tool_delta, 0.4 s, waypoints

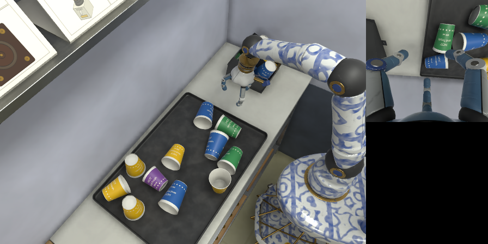R 149 921 750, -13 99 4, -84 -9 -54, 86, tips 0 -51 146, 44 25 146, -44 26 146. Base. Camera 1111, -6 83 56, 100 7 0

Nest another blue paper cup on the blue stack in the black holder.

R567628527507501394501t500500500i500500500m500500500
